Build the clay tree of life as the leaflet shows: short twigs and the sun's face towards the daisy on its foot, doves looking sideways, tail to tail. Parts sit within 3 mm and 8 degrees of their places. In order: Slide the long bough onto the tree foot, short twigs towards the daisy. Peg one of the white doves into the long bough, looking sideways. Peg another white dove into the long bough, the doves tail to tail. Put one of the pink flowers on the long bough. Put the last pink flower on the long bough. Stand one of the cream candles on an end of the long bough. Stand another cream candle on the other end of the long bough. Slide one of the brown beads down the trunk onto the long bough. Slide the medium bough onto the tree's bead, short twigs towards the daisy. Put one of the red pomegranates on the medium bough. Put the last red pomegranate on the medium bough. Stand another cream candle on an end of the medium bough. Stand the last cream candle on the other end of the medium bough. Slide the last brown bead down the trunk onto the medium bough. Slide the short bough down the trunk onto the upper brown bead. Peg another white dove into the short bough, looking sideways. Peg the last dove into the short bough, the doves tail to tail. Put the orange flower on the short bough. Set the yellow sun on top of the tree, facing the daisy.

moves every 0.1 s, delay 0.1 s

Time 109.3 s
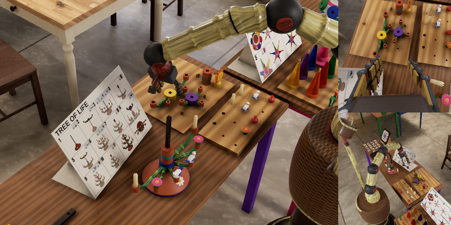C543 R512786594521588543591499458066e592677549

R503516548501506500500
R503518547500506500500
R503519547500507501500
R504519548501507501500
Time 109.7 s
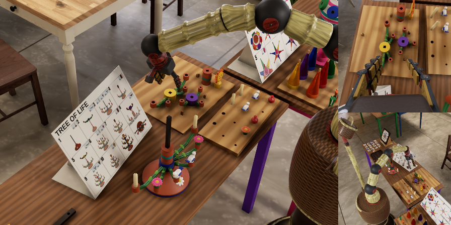C543 R512794615525588540586499448066e587685561

R504520547501506501500
R504523543500505501500
R504528536500504501500
R503534523501503501500
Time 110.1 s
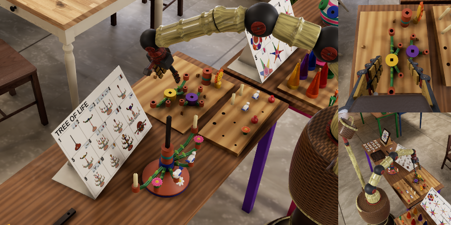C543 R513805635529588537580499440066e583697573

R502537509
R501529501
R501517499
R501506499
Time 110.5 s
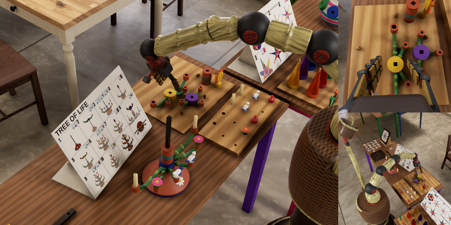C543 R514819639530588537579499439066e580708577

hold
hold
R502499500500500500500
R503505500
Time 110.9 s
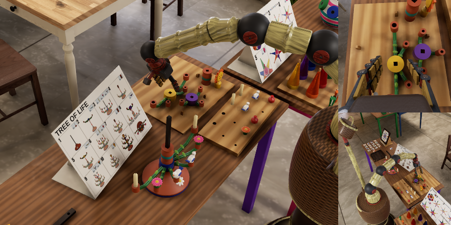C543 R514820639529588537579500439066e580709577

R504512501500501500500
R504519501
R503521500
R502518499
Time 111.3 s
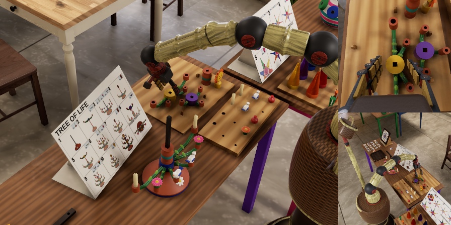C543 R514827640530588537578500438066e579713578

R502512499
R502504500
hold
hold
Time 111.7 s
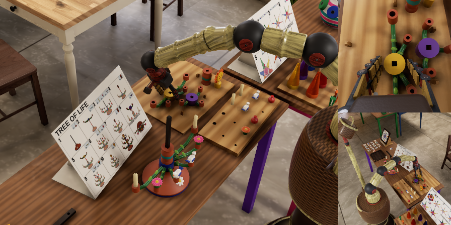C543 R514832639530588537579500438066e578717578

R502498499500500500478
hold
R501498500
hold
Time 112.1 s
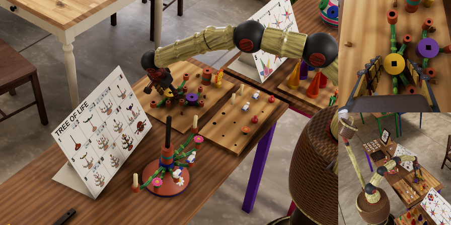C543 R514832639530588537579500438063e578717578

hold
hold
hold
hold
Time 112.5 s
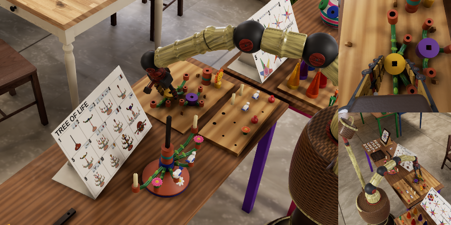C543 R514832639530588537579500438053e578717579

hold
hold
R502492500
R502484500
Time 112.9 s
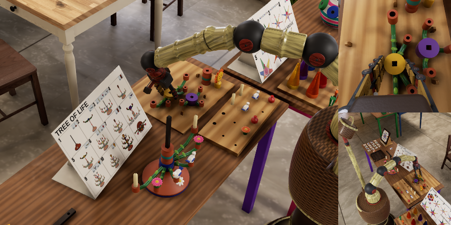C543 R514832639530588537579499438052e578717579

R501473500500500501500
R501465498
R501458490
R500455480
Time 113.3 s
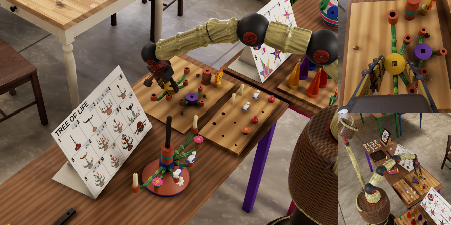C543 R514821639529588537579500438052e580709578

R499457470
R499461463
R499463459
R499463459
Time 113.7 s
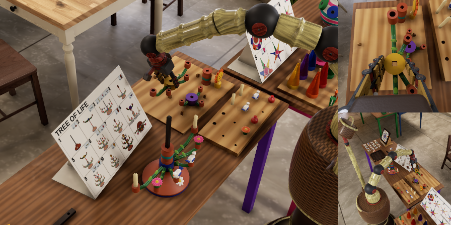C543 R514804625528588538579501438052e583696570

R499462459499500499500
R499462459
R498463459
R498464459
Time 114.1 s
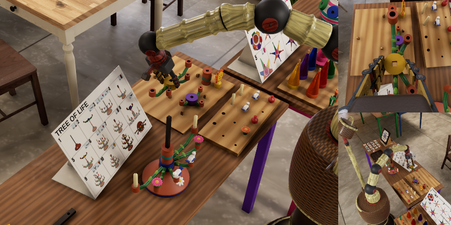C543 R513788607529588537579500439052e587685560

R499464457
R499465456
R499466456500500499500
R499468456
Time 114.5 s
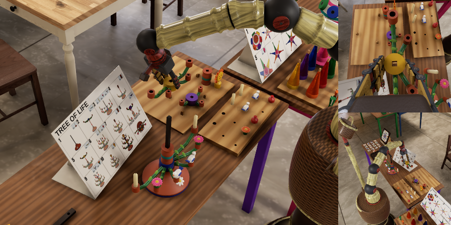C543 R512774589529588537579500439052e590677551

R498469455
R498469454500500500500
R499471453
R499472452
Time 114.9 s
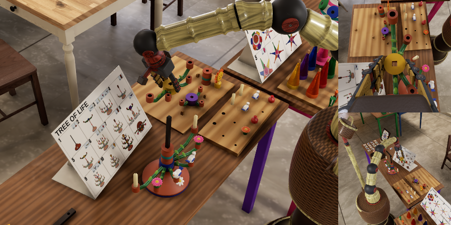C543 R511761569529588538579501439052e593672541

R499473452
R499474452499499500500
R499474453
R499474453
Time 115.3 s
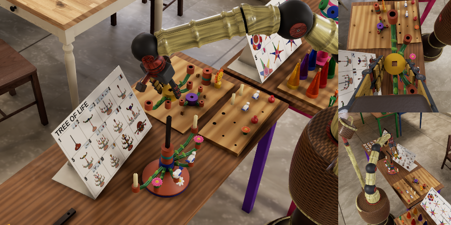C543 R510750548528588538580501440052e594670532

R499478457
R499484464500500499500
R500499477
R501513488
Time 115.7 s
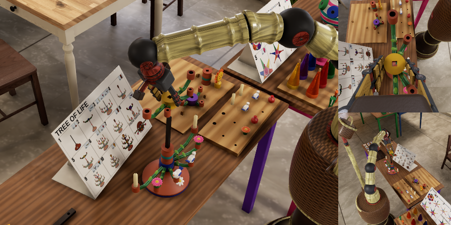C543 R508743531528588538580500440052e593671524

R502518496
R503515499
R503506500
hold
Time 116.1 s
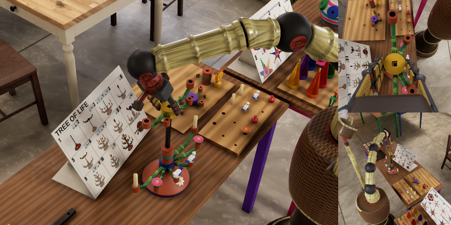C543 R508751529529588538580500440052e592673522

R502497499
hold
hold
hold
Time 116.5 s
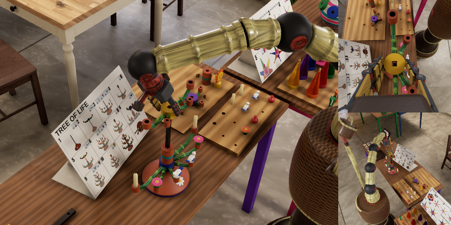C543 R508751529529588538580500440052e592673522

R502498501
R503499501
R503501501
R503502500
R502502500
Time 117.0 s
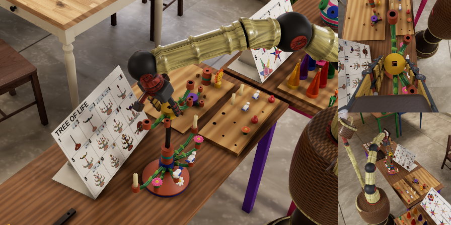C543 R509752529529588538580500440052e592673522

R502502500
R502503501
R502503501
R502502500
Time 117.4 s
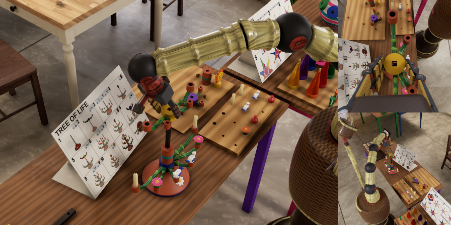C543 R509754529529588538580500440052e591674522

R502502500
R502502500
R502502501
R502500501
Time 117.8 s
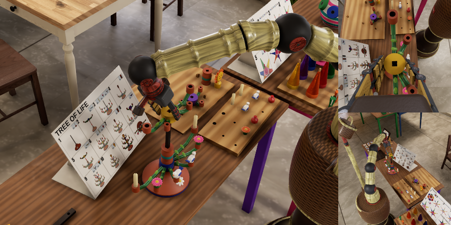C543 R509756529529588538580500440052e591674522

hold
R502498501500500501500
hold
hold
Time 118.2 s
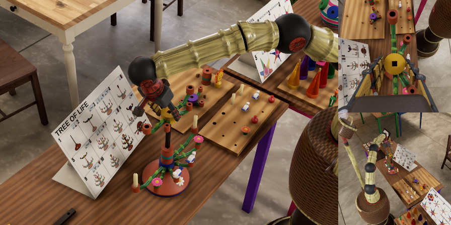C543 R509757529528588537580500440052e591674522

R502504501
R502511501
R502521501
R502529501
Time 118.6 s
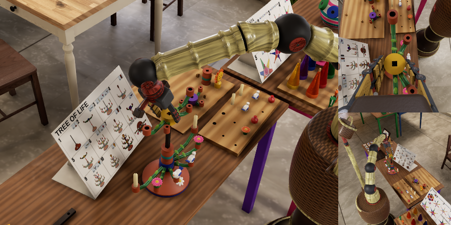C543 R509759529528588537580500440052e591675522

R502533501
R503532501
R503532501500500500500
R503532501
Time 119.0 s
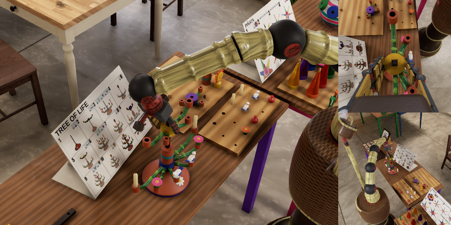C543 R508773529528588537580500440052e588680522

R503529501
R503524501
R503516501
R503510501
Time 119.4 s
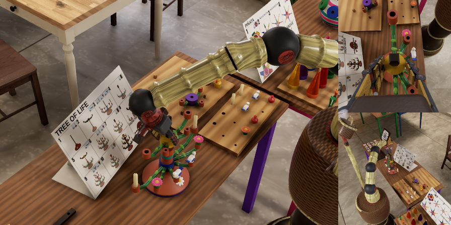C543 R508787529529588537580500440052e585685521

R503506501
R503504501
hold
hold
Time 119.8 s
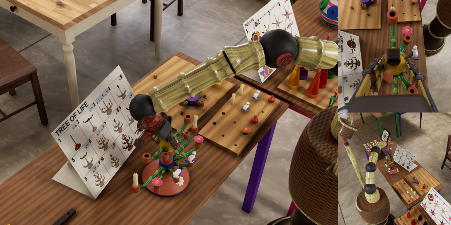C543 R508791529528588537580500440052e585687521

hold
R502497500
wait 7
R502498500500500500513
hold
hold
hold
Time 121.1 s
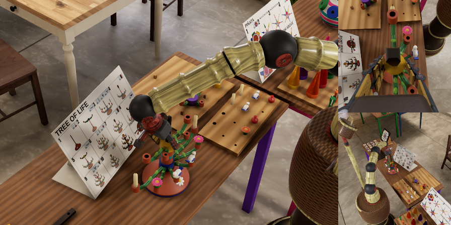C543 R508791529528588537580500440052e584687521

hold
hold
R502497500
R502491501
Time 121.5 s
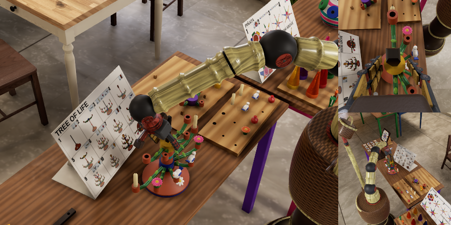C543 R509791529529588537580500440065e584687521

R502481502
R502466501
R502453501
R503447502
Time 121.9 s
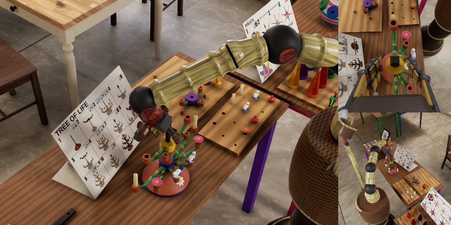C543 R509781529528588537580500440065e586683522

R505450505500500500478
R510464515499500501500
R516481526498500502500
R522499536496500502500
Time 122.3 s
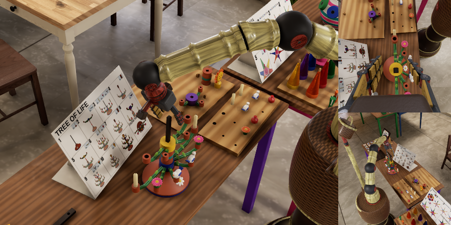C543 R511763534527589536580500440065e592674524

R526510541496500503500
R529517542496500503500
R530518540496500504500
R533519537496500504500
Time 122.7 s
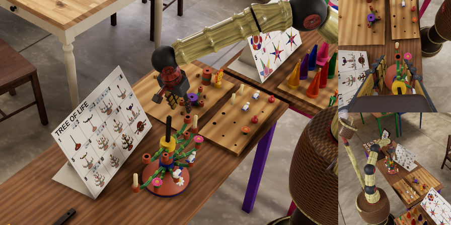C543 R522769552523592530580500440044e602664534

R536519534496500504500
R539519531496499504500
R542519529495499503500
R544519526495500503500
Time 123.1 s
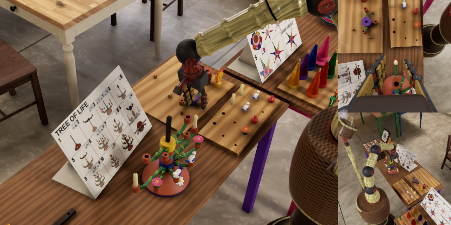C543 R538779567517596524581500441043e614658542

R544519523496500503500
R545519522496500504500
R546519522496500504500
R546519522496500503500
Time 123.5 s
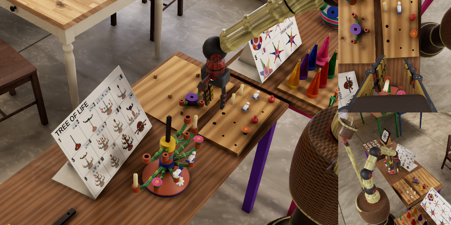C543 R557788577512598517581500441043e626653548

R546520522496500503500
R545520522496500503500
R546519522496499503500
R546519522496499503500
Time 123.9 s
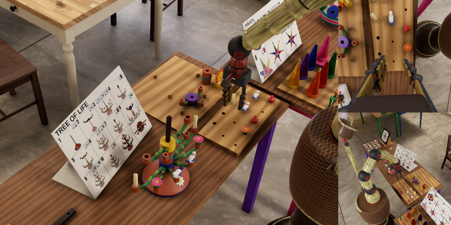C543 R577798587507599510581500441043e636651553

R546520522496500503500
R545519522496500503500
R542520521497500503500
R532524515498500502500
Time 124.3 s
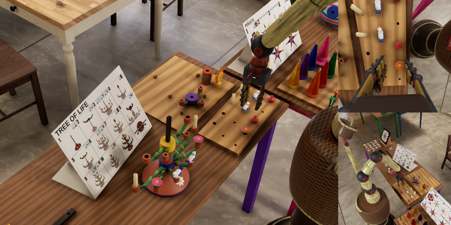C543 R596807597502600502581500442043e643652560

R521528509
R509524504500500500500
R502517501
R501507499
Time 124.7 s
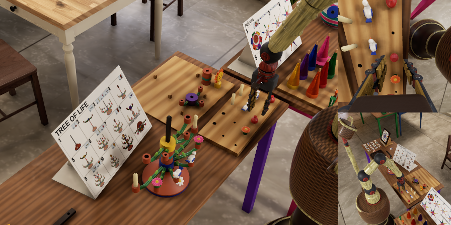C543 R603818601500600500581500442043e641657568

R502501499
hold
hold
R500506500
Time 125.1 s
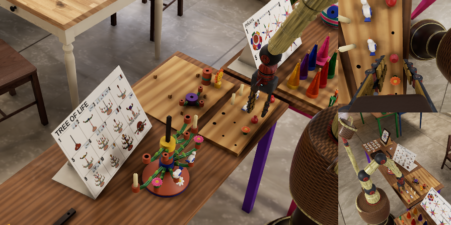C543 R603820600500600500581500442043e640658569

R500514500500499500500
R500521500
R500522500
R502519499
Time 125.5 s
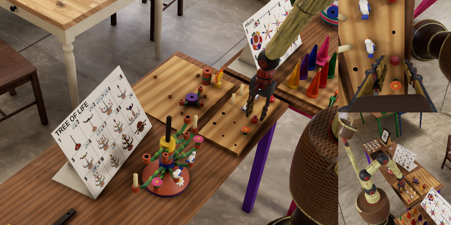C543 R603827600501600500582499443043e636662572

R502512500
R502505500
hold
hold
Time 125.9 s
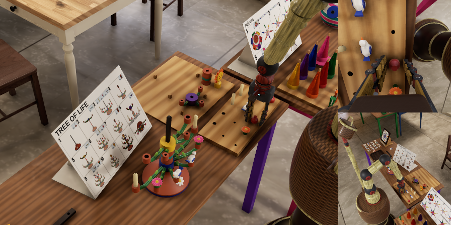C543 R603832600500600500582500443043e632666575

R501499500500500500475
hold
hold
R501498500
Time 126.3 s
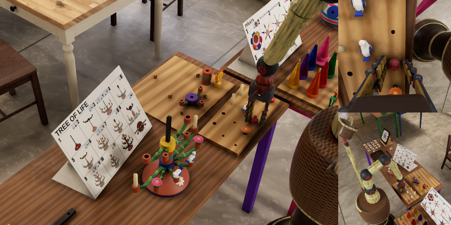C543 R603832600500600500582500443043e632666575

hold
hold
hold
hold
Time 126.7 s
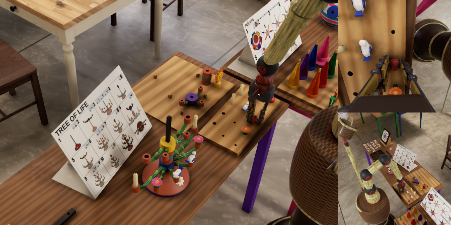C543 R603832600500600500582500443027e632666575

hold
hold
hold
hold
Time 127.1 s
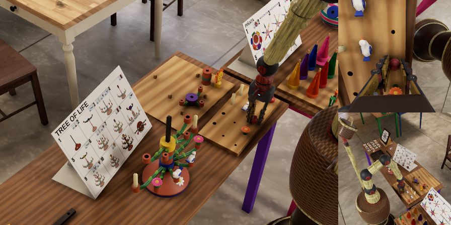C543 R603832600500600500582500443026e632666575

R501492500
R501484500
R501475500
R500468499
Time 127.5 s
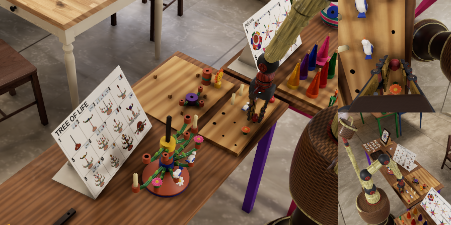C543 R603828600500600500582500443026e634664573

R494464494499496500500
R486464488499491500500
R475469480500486499500
R467473473500481499500
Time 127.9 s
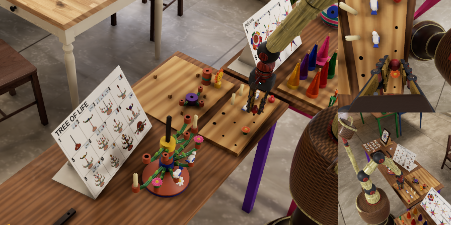C543 R598813597500600501587500450026e641655565

R463475469499478500500
R462475469498478501500
R463475469498478500500
R463474470499478500500
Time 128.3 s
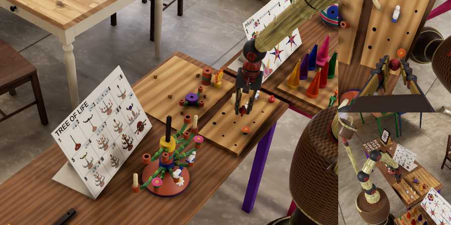C543 R582803583501600501598499480026e640651556

R463474469499478501500
R463475469499478501500
R463475469499478500500
R463475469499478500500
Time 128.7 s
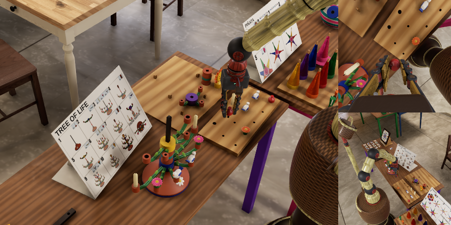C543 R566792570501600502599499513026e637649550

R463475469499478500500
R463475470499478501500
R463475470499478501500
R463474469499478501500
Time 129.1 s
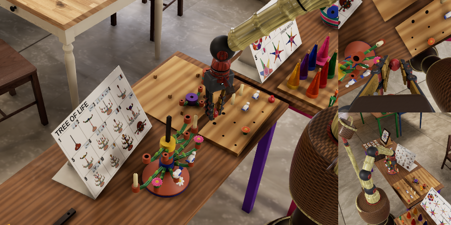C543 R549782557501600501590499544026e632649545

R463474469499478500500
R464476470500478500500
R468479473500481501500
R474484477499484501500
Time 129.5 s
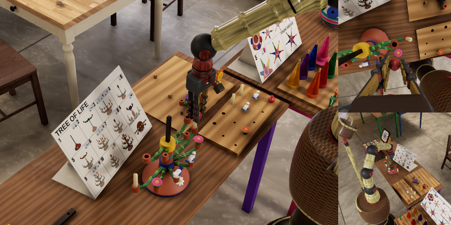C543 R533771543501600502570498571026e625650540

R484498485499489501500
R492513493500495501500
R499519498500498501500
R500515500
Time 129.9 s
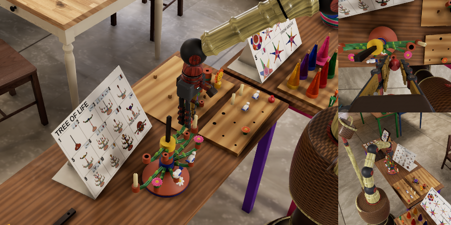C543 R526773538501600502560498580026e619653538

R502508500
hold
hold
hold
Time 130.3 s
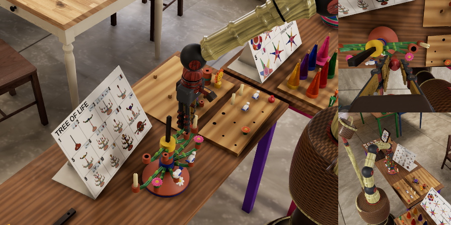C543 R526777538500600501560499580026e617655538

hold
R501500500
R502501499499500500500
R502502499
R502503499
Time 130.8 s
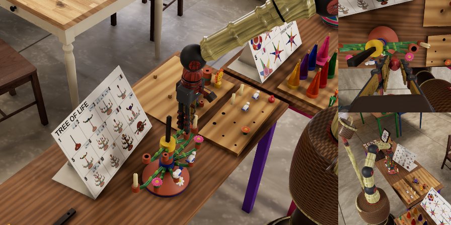C543 R526777537500600501560499580026e617655538

R502503499
R502503499
R502503499
R502503500
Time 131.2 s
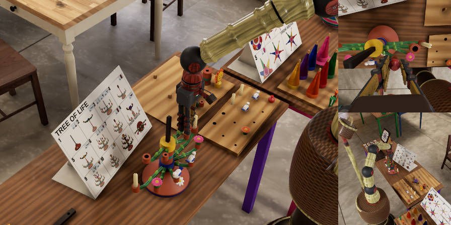C543 R526779537500600501560499580026e616656538

R502503500
R502503500
R502503500
R501503500
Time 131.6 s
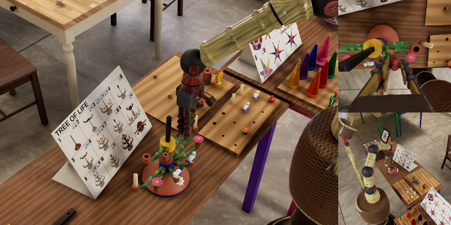C543 R526782537500600501560500580026e615656538

R501503500
R502502500
R502500500
hold
